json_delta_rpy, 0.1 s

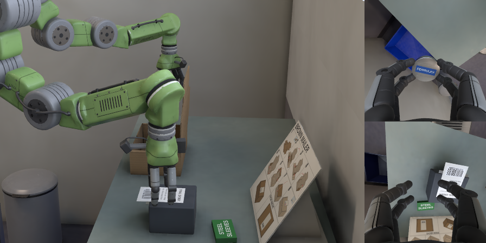R 410 -385 914, 0 14 -99, 0 99 14, 51, tips 18 -34 147, 18 34 146, -18 34 146, -18 -33 146. L 523 504 871, 0 0 -100, -84 -55 0, 43, tips 19 31 146, 18 -28 146, -18 -28 146, -18 31 146. Base. Camera 309 -1535 1519, 12 93 -35, 99 -13 0

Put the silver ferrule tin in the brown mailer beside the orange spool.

{"left": {"grip": 0.22}, "base": {"forward": -1.2, "left": -2.8, "turn_left": 0.4}}
